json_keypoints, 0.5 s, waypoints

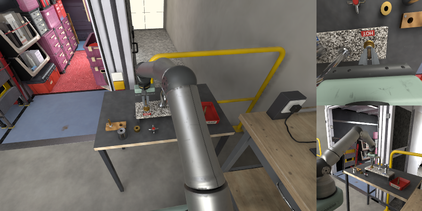R 682 115 118, 0 0 -100, 1 100 0, 10. Base. Head -8 44. Camera 14 138 735, 71 -11 -70, -15 -99 0
{"arm": {"points": [681.5, 115.1, 237.5, 681.8, 99.6, 117.6, 682.2, 130.0, 117.5]}, "base": [0.0, 0.0, 0.000], "head": [-0.147, 0.770]}

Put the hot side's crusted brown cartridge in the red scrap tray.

{"arm": {"points": [675.4, 88.6, 388.7, 675.8, 78.2, 268.7, 676.1, 98.7, 268.7]}, "base": [0.0, 0.2, 0.000]}
